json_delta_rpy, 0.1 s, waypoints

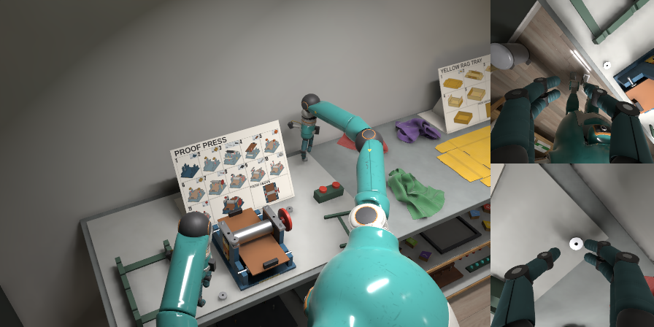R 442 -679 60, 1 1 -100, 15 -99 0, 36, tips 0 -27 146, 12 26 147, -12 26 147. L 411 182 212, -1 0 -100, 14 -99 0, 36, tips 0 27 146, 12 -26 147, -12 -26 147. Base. Camera 4 740 1177, 35 -70 -63, -89 -45 0

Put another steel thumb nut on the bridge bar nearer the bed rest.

{"right": {"position": {"x": 0.1, "y": 0.1, "z": -1.9}, "rotation": {"roll": 0.0, "pitch": -0.2, "yaw": -0.1}, "thumb": {"thumb_x": 0.0, "thumb_y": 0.3, "thumb_z": -0.1}, "index": {"index_x": 0.0, "index_y": 0.3, "index_z": 0.1}, "middle": {"middle_x": 0.0, "middle_y": 0.1, "middle_z": -0.1}}, "left": {"position": {"x": 0.5, "y": -0.3, "z": -0.9}, "rotation": {"roll": -0.5, "pitch": 0.0, "yaw": 0.0}, "thumb": {"thumb_x": 0.0, "thumb_y": -0.8, "thumb_z": -0.1}, "index": {"index_x": 0.0, "index_y": -0.1, "index_z": -0.1}, "middle": {"middle_x": 0.0, "middle_y": 0.5, "middle_z": 0.0}}, "base": {"forward": 0.0, "left": -0.1, "turn_left": 0.1}}
